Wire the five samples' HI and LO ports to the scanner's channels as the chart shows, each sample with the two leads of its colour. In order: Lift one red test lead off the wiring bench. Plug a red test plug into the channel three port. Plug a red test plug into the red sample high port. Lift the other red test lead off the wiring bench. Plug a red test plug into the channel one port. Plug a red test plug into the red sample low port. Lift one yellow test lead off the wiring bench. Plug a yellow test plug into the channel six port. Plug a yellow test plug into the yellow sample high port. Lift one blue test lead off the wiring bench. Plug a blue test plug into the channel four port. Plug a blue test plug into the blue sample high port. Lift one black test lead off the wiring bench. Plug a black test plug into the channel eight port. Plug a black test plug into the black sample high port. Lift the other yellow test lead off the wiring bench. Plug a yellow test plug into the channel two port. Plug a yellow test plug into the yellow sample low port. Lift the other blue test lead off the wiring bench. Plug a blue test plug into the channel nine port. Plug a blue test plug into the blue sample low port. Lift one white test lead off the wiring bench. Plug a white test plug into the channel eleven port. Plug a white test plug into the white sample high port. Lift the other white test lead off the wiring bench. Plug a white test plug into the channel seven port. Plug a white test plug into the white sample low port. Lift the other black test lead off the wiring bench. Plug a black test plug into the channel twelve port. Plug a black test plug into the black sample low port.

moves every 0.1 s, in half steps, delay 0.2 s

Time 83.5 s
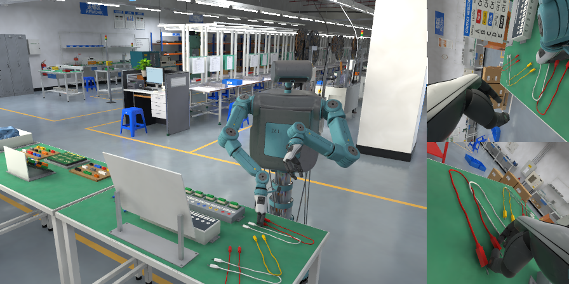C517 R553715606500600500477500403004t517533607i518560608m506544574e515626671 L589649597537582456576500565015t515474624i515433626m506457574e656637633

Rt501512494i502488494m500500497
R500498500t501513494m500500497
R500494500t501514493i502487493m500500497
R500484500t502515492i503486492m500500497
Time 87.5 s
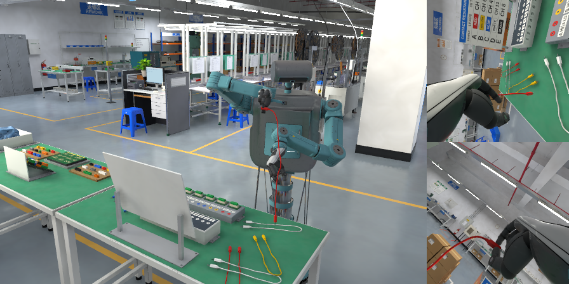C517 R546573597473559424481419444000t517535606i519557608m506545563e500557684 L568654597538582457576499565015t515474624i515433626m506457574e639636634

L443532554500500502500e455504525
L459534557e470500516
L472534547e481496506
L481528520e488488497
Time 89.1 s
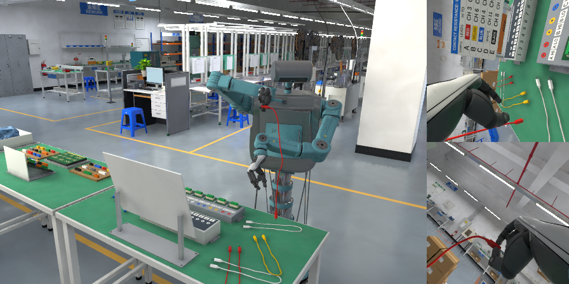C517 R546572598473557423482418446000t517535606i519557608m506545563e500556684 L550665606537582457576500565015t515474624i515433626m506457574e623632638

hold
hold
hold
hold
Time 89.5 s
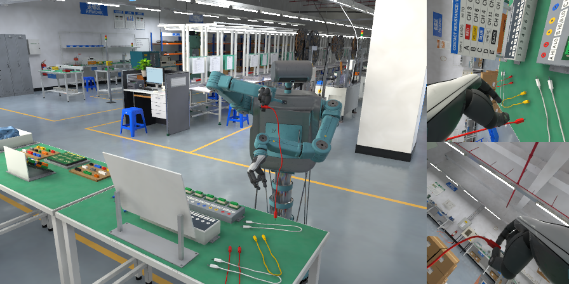C517 R546572598473557423482418446000t517535606i519557608m506545563e500556684 L550665606537582457576500565015t515474624i515433626m506457574e623632638

hold
hold
hold
hold
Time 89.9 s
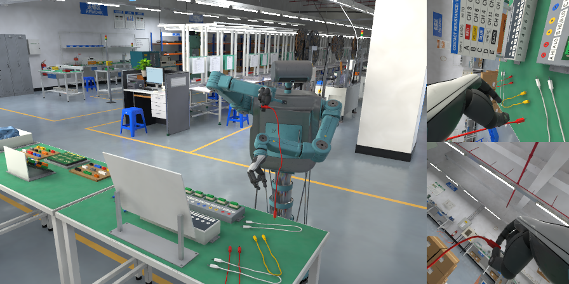C517 R546572598473557423482418446000t517535606i519557608m506545563e500556684 L550665606537582457576500565015t515474624i515433626m506457574e623632638

hold
hold
hold
Rt503518489
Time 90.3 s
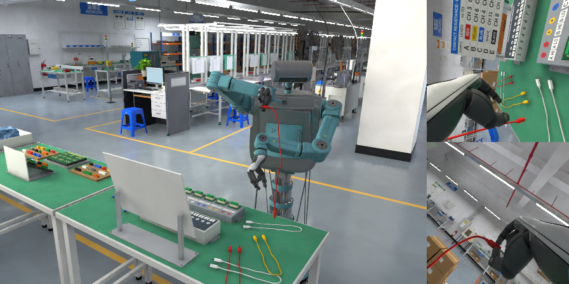C517 R546572598473557423482418446000t517535606i519557608m506545563e500556684 L550665606537582457576500565015t515474624i515433626m506457574e623632638

hold
hold
hold
hold
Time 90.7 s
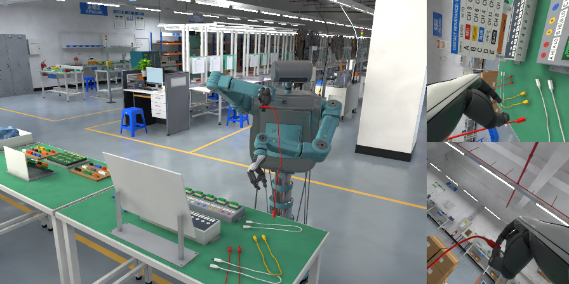C517 R546572598473557423482418446000t518535606i519557608m506545563e500556684 L550665606537582457576500565015t515474624i515433626m506457574e623632638

hold
hold
hold
hold
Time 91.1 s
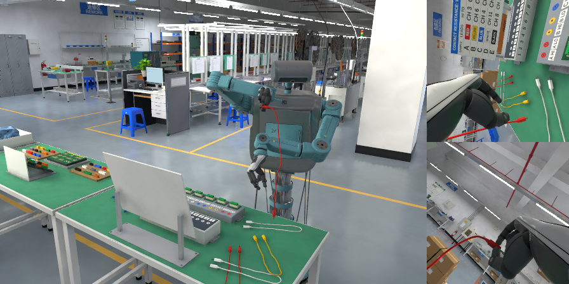C517 R546572598473557423482418446000t517535606i519557608m506545563e500556684 L550665606537582457576500565015t515474624i515433626m506457574e623632638

hold
hold
hold
hold
hold
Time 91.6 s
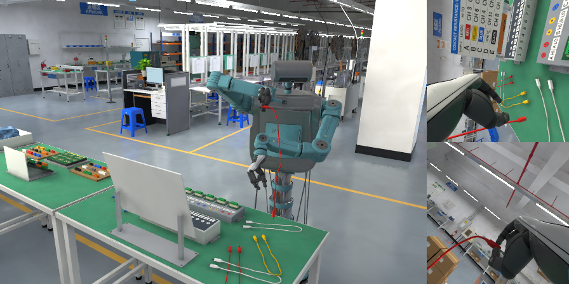C517 R546572598473557423482418446000t518535606i519557608m506545563e500556684 L550665606537582457576500565015t515474624i515433626m506457574e623632638

L511522491498510500500
L525544481498520502500
L538564470496528502500
L542572467496532502500
L541572459496530502500
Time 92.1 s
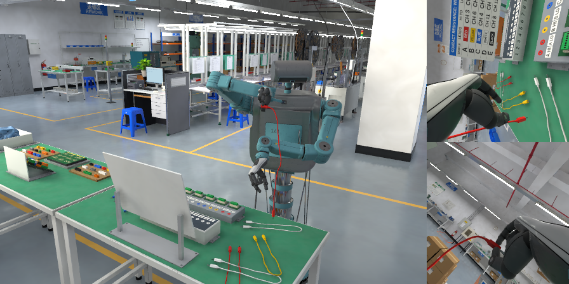C517 R546572598473557423482418446000t517535606i519557608m506545563e500556684 L553669604534582453580501560015t515474624i515433626m506457574e629634637

L538566454496524502500
L530552455498514502500
L518534464
L509516479
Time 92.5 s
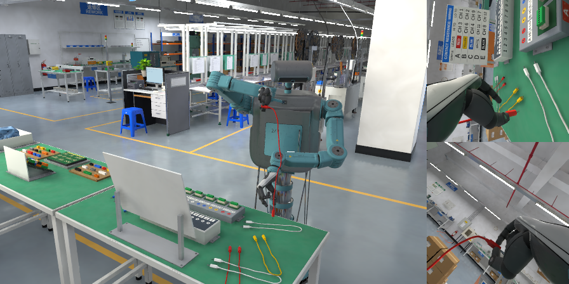C517 R546572598473557423482418446000t517535606i519557608m506545563e500556684 L561684595523580445591503542015t515474624i515433626m506457574e644639635

hold
hold
hold
hold
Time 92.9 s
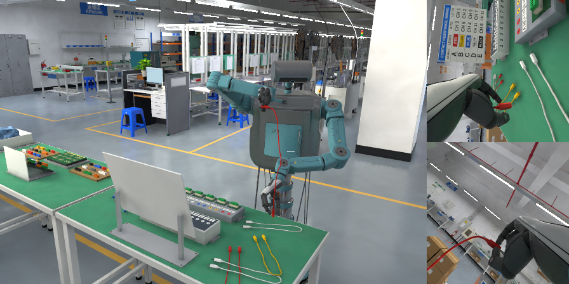C517 R546572598473557423482418446000t518535606i519557608m506545563e500556684 L563688590521580444592504540015t515474624i515433626m506457574e647639635

L500500502502500502500t500495500i500505500
L498502502504498502500
L498502502t500495500i500506500
Lt500496500i500506500
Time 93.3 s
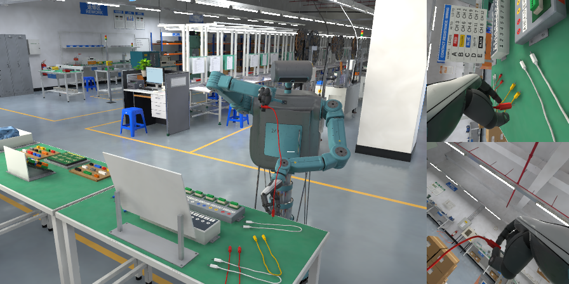C517 R546572598473557423482418446000t518535606i519557608m506545563e500556684 L563688590521580444592504540013t515473624i515434626m506457574e647639635

Lt500496500i500506500
Lt500496500i501506500
Lt500496500i501506500
Lt500496499i501506498
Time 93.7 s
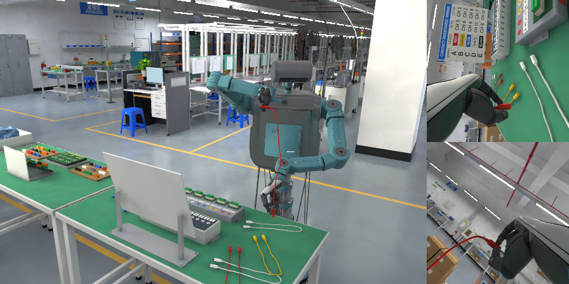C517 R546572598473557423482418446000t518535606i519557608m506545563e500556684 L563688590521581445591504541004t515467624i516441626m506457574e647639635

Lt501486495i502515494m500500497
Lt503476490i504523489
Lt503474489i505524488m500500497
Rt504518489 Lt503474489i505525488m500500497
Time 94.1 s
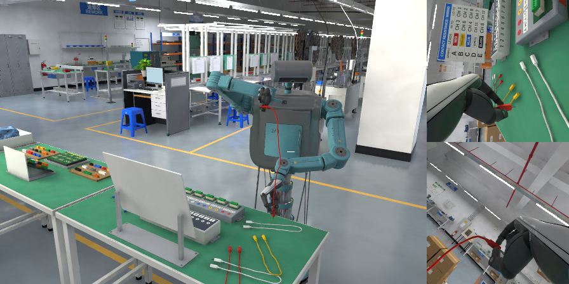C517 R546572598473557423482418446000t517535606i519557608m506545563e500556684 L563688590521581445591504541001t515466625i516444626m506457574e646639635

Lm500500497
Lm500500497
Lm500500497
hold
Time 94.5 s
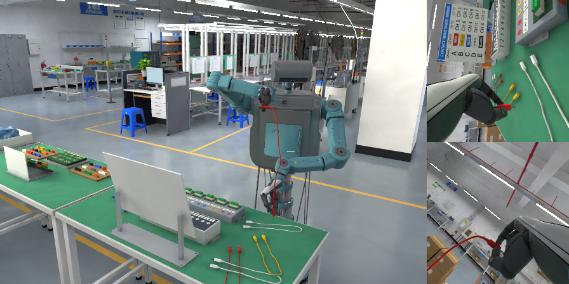C517 R546572598473557423482418446000t518535606i519556608m506545563e500556684 L563688590521581445591504541000t515465624i516445625m506456569e646639635

Lm500500497
R500500498503500494500 L504482500e507488491
R500498498510500487500 L510452499t504475490m500500497e516476482
R502498498517502480500 L526428499500502502500e537470476
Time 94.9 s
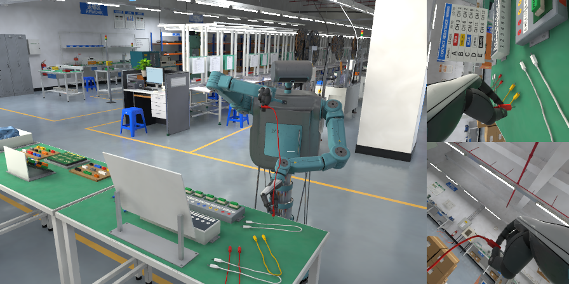C517 R546572598473557423482418446000t518536606i519556608m506545563e500556684 L563688590521581445591504541000t515465624i516445626m506456566e646639635

R502496496519502474500 L553420498500504502500
R507498495522500470500 L577424497500504502500m500499499
R507498493524502471500 L593434497502504502500
R507498495524502471500 L599444498502504502500
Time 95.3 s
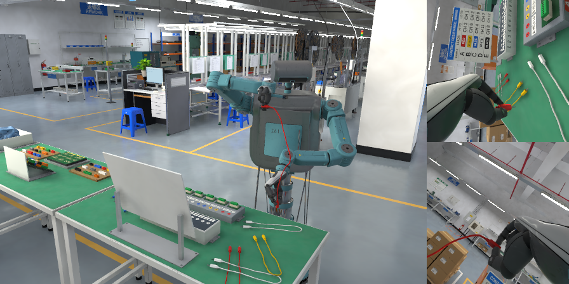C517 R547572597480568429471427438000t518536606i519557608m506545563e500556684 L568676590519581445592506539000t515465624i516445626m506456564e654634631

R507498495522502470500 L603452496500504502500
R504498497519500474500e504498498 L593460497500504502500
R500500496515500480500 L575470497500504502500
R500498498510500487500 L547482498500504500500e553472511
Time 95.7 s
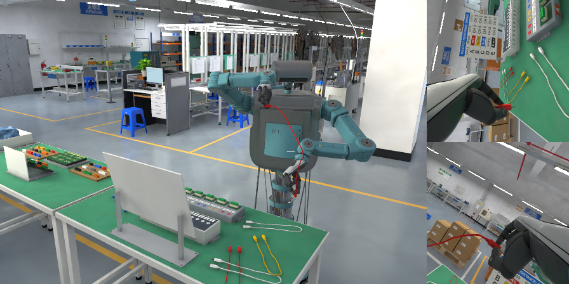C517 R548572597494580441458444429000t518535606i519557608m506545563e501557683 L586664590516582445593507537000t515465624i516445626m506455563e676627631

L520492498
L504498500
hold
hold
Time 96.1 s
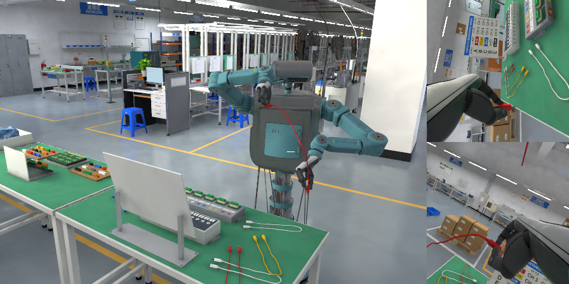C517 R549572596505586449451457424000t518535606i519557608m506545563e501557683 L599659590513582444594508534000t515465624i516445625m506455563e688622633

hold
hold
B500497500
B500491499
Rt503517490i504482487 B500483499
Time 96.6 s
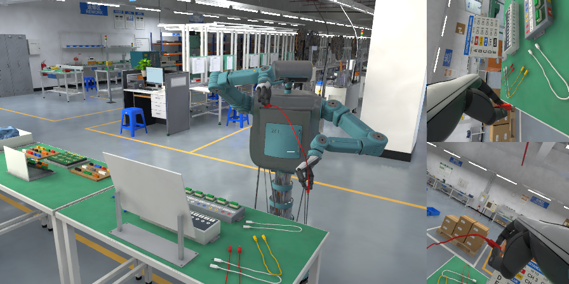C517 R549572596504586449451457424000t518535606i519557608m506545563e501557683 L599659590513582444594508534000t515465624i516445626m506455563e687622633

L496500502500500500500 B501474499
B501465499
L498500500 B501458499
R496500502 B500451499
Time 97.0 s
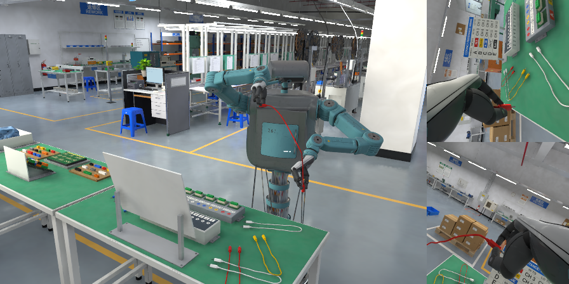C517 R545572598504586449451457424000t518535606i519556608m506545563e494557685 L594659591513582444594508534000t515465624i516445626m506455563e681622635

B501445499
B501440498
B501436498
Lt505474489 B501434498
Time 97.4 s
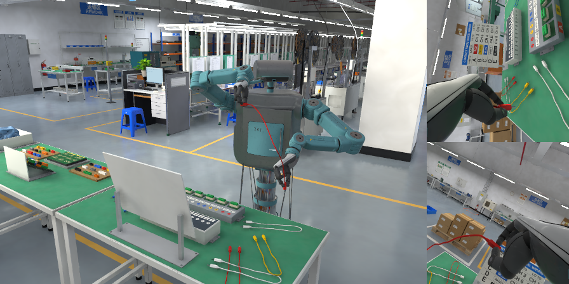C517 R522572605504586449451457424000t518535607i519556608m506545563e474557692 L572659599513582444594508533000t515465624i516445626m506455563e661622641

B501432498
B501431498
B501432499
B501434499
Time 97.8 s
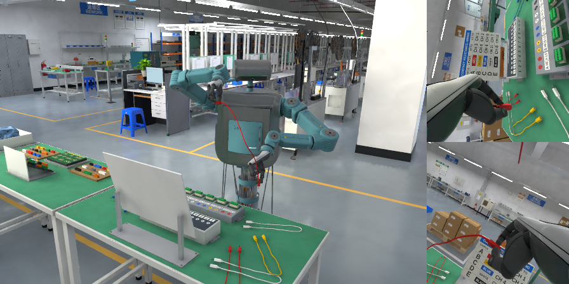C517 R494572615504586449450457425000t518535607i519556608m506545563e446557702 L544659608513582444594508533000t515465624i516445626m506455563e632622650

B500437498
B500441498
B501446498
B501452499
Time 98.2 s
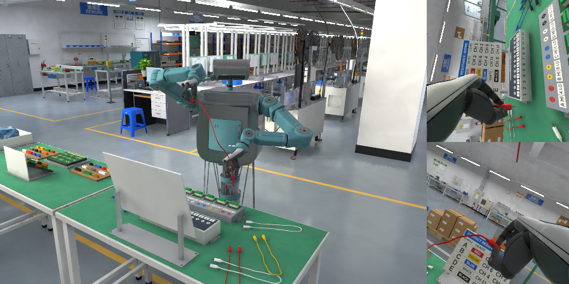C517 R468572624504586449450457425000t518535607i519556608m506545563e419557712 L518659617512582444594508532000t515465624i516445625m506455563e604622659

B501460499
B500467499
B500475499
B500484500
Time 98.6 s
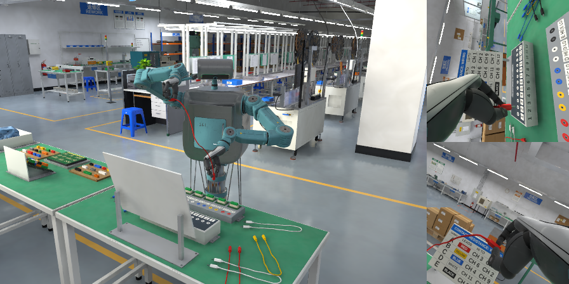C517 R444572632504586449450457425000t518535607i519556608m506545563e398557720 L494659625512582444594508532000t515465624i516445626m506455563e584622666

B500493500
hold
hold
hold
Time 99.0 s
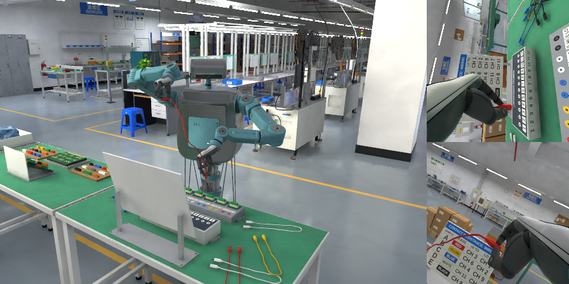C517 R436572635504586449449457425000t518535607i519556608m506545563e391557723 L486659628512582444594508532000t515465624i516445626m506455563e576622669

hold
hold
hold
hold
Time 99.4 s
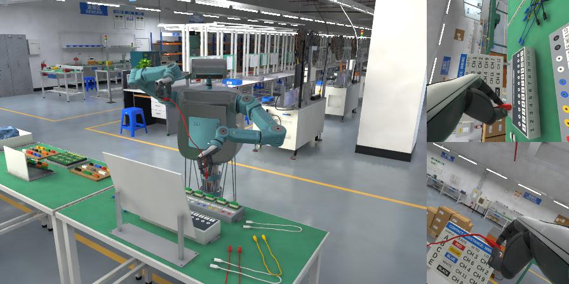C517 R437572635503586449450457425000t518535607i519556608m506545563e391557723 L487659628512582444594508532000t515465624i516445626m506455563e576622669

hold
R498506498505500493500 L494506479
R497514496512500483500 L487510458
R493530489517502476500 L481516441
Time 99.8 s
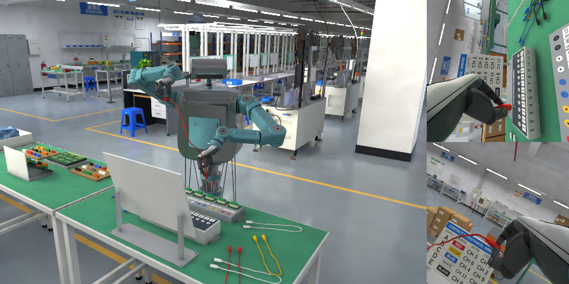C517 R437572635503586449450457425000t518535607i519556608m506545563e391557723 L487659628512582444594508532000t515465624i516445626m506455563e576622669

R492550485519502474500 L480518433
R490570483521500472500 L480520429
R488582480521500472500 L480522429
R487592478520502472500e485546488 L480528433
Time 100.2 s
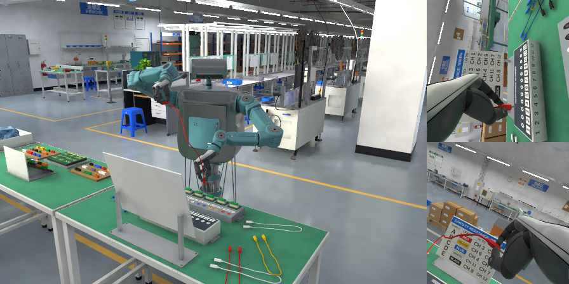C517 R437579634516590459444474422000t518535607i519556608m506545563e390561721 L484662616512582444594508532000t515465624i516445625m506455563e571623667

R487596476520502472500 L482532433
R489592476520502472500 L485540438
R489586478521500472500 L487548444
R490570483521500472500 L489558454
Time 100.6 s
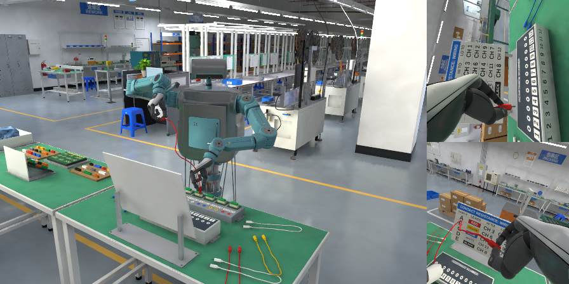C517 R435597630534590472440498420000t518535607i519556608m506545563e387571718 L480668602512582444594508532000t516465624i516445625m506455563e563624664

R492554487520502472500 L494562465
R495534491515502478500 L499556478
R497516496510500483500 L502542486
R498504498505500491500 L501524494500498500500
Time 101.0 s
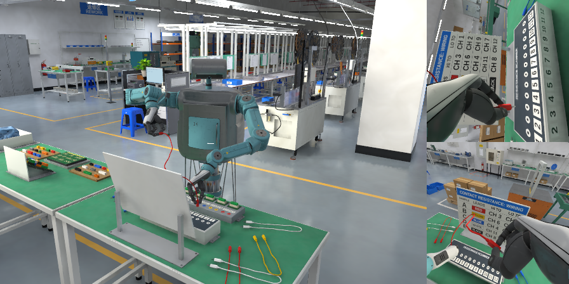C517 R434612627550585484441520421000t518535607i519556608m506545563e386582715 L478678592512582444594508532000t516465624i516445626m506455563e554627664

R500500500
hold
hold
hold
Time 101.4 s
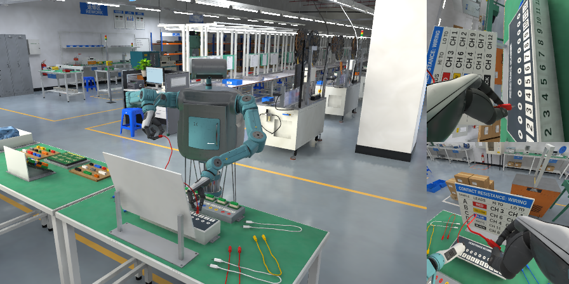C517 R433615626558580489444531423000t518535607i519556608m506545563e387584714 L478685590513582444594508533000t516465624i516445625m506455563e551629665

hold
hold
R500500500 L502500500
hold
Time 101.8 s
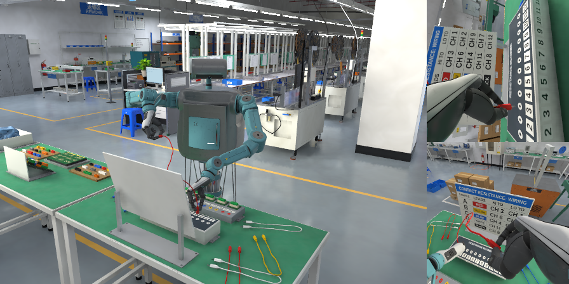C517 R433615626558581489444531423000t518535607i519556608m506545563e386584714 L478685590513582444594508533000t516465624i516445625m506455563e551629665

R502502500502500500500 L502500500
hold
R500500500
Rt502518490i504483487
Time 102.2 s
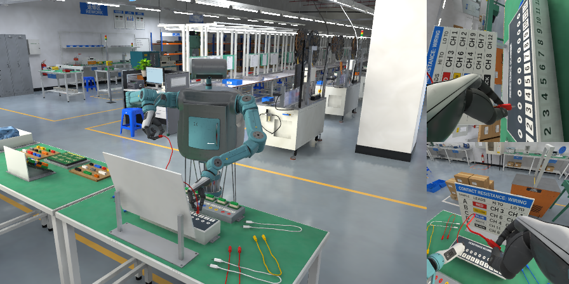C517 R433615626558581490444531424000t518535607i519556608m506545563e387584714 L478685590513582444594508533000t516465624i516445625m506455563e551629665

L500504498
L498512498498500498500
L496516498498500496500
L496512500
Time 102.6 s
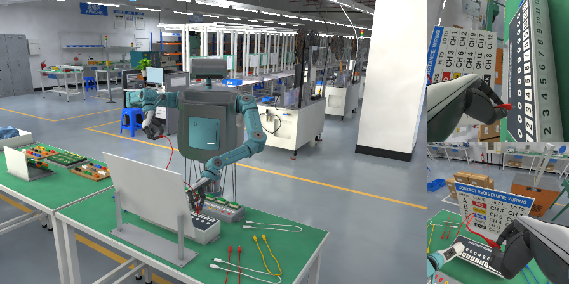C517 R433615626558581490444531424000t518535607i519556608m506545563e387584714 L478685590513582444594508533000t516465624i516445625m506455563e551629665

L498508500
L500508500
L500508500
L500510500
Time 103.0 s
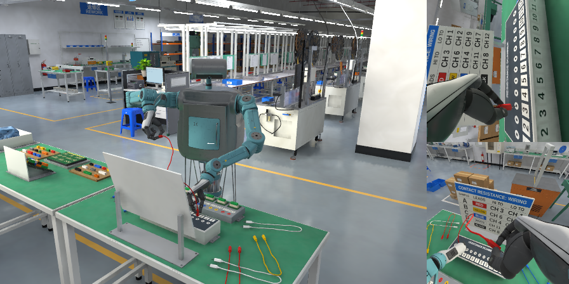C517 R433615626558581490444531424000t518535607i519556608m506545563e387584714 L478688589514581444594506533000t516465624i516445625m506455563e549630665

L500508500
hold
hold
L500510500t505471486i506528485
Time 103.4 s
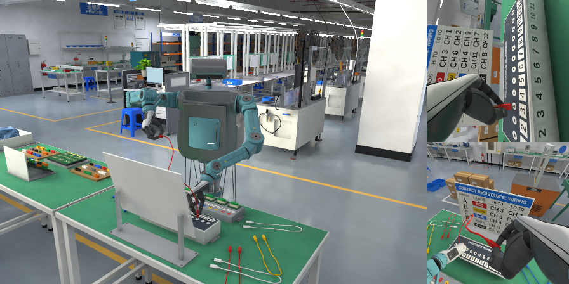C517 R433615626558581490444531424000t518535607i519556608m506545563e387584714 L478689589514581443594506533000t516465624i516445626m506455563e548631665

L502514500t505468485i507531483
L504520502t505467484i507532482
R500500498 L506524503e500502500
L507524505e502502502
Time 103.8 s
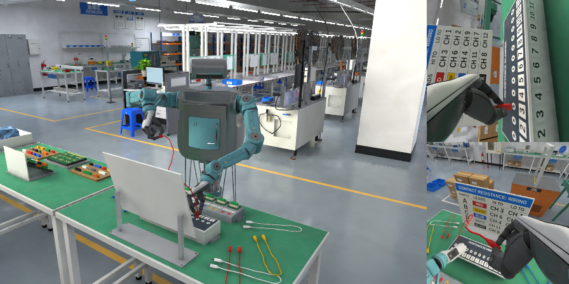C517 R433615626558581490444531424000t518535607i519556608m506545563e387584714 L478690589514581443594507533000t515464624i516444626m506455563e548631666

L511528505
L513534506
L515538506
Lt505469485i507534481
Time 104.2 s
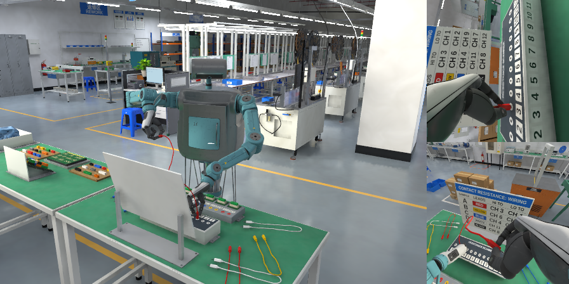C517 R433615626558581490444531424000t518535607i519556608m506545563e387584714 L478692590513581442594508532000t514464624i516444626m506455563e548631666

L512528503
L506516501
L504504498
L502502498
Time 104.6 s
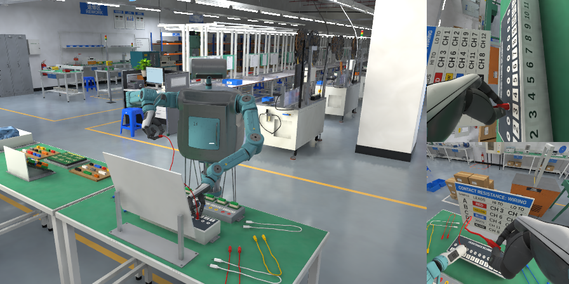C517 R433615626558581490444531424000t518535607i519556608m506545563e387584714 L478693590513581442594508532000t512462623i516443626m506455563e548632666

hold
hold
hold
hold
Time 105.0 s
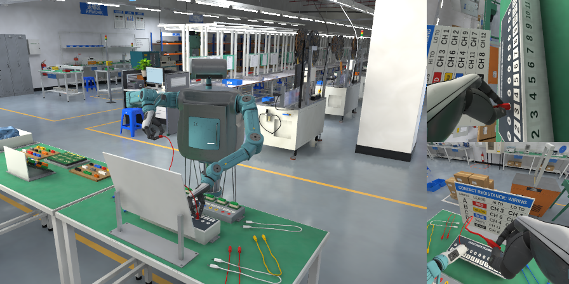C517 R433615626558581490444531424000t518535607i519556608m506545563e387584714 L478693590514581443594507533000t514463623i516443626m506455563e548631666

L500500500500500500500
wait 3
Lt503480492i504522490
Lt500497499i500504499
Lt500501500i500499500
Lt500501500i500499500
Lt500501500i500499500
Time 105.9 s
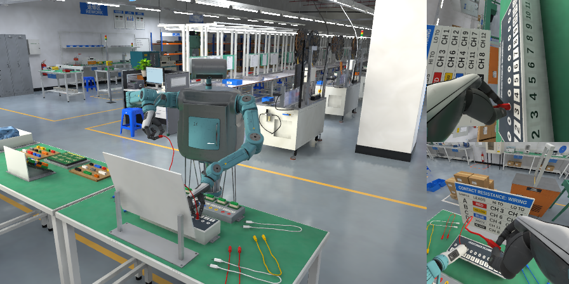C517 R433615626558581490444531424000t518535607i519556608m506545563e387584714 L478692590514581443594507533000t514464624i516442626m506455563e548631666

Lt500502500i500498500
Lt501508500i500493499m500501503
Lt501510500i499490498m500502504
Lt501507500i499493499m500501507
Lm500500506
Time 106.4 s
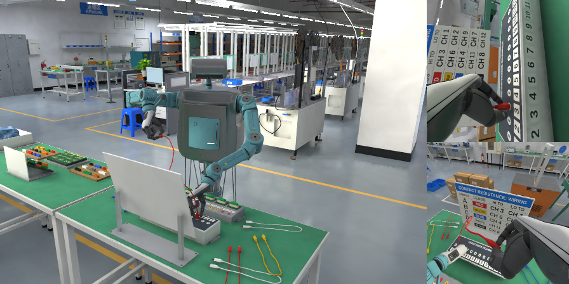C517 R433615626558581490444531424000t518535607i519556608m506545563e387584714 L478693590514581443594507533008t514469624i516437626m506456565e548631666

L500496502t501500501i500500501m500500503
L501488506m500500502
L501478512500500498500m500500502
L498466518i500501500
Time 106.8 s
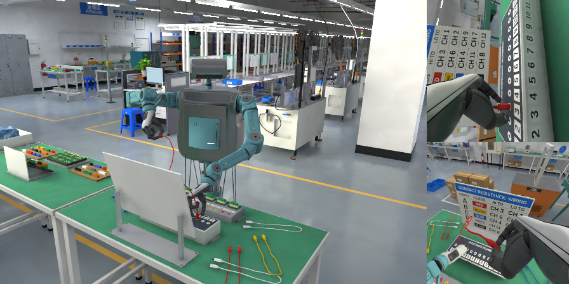C517 R433615626558581490444531424000t518535607i519556608m506545563e387584714 L478692590514581443594507533016t514474624i515431625m506457571e548631666

Rt501518489 L495456522m500500502
L495448526m500500502
L502448532
L519460545
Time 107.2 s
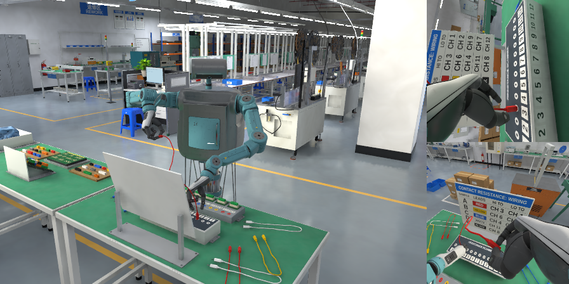C517 R433615626558581490444531424000t518535607i519556608m506545563e387584714 L478686593514581443594506532015t515474625i515432626m506457572e552630665

L537470561
L549468575
L552458583504500502500
L546448582511500507500e576472517
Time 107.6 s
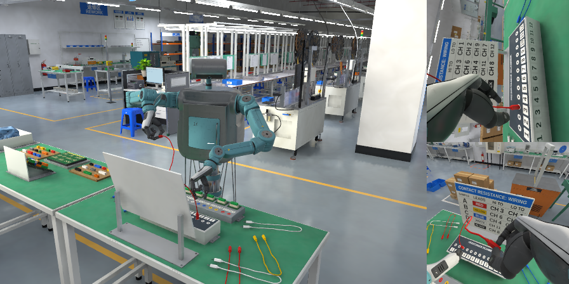C517 R433615626558581490444531424000t518535607i519556608m506545563e387584714 L482676605514581443594506532015t515474625i515432626m507457574e562628666

L533434575518498514500e565460512
L517418562526498519500
L498406548530498522500
L478400530532496522500
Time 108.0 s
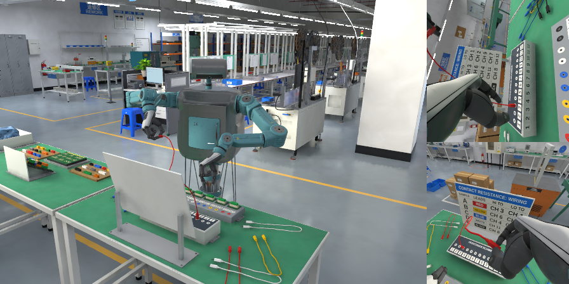C517 R433615626558581490444531424000t518535607i519556608m506545563e387584714 L491664621508586450594511534015t515474625i515432626m507457574e578623670

L462398515532496522500
L451398504530498522500
L446400497528498521500
L444404495526498521500
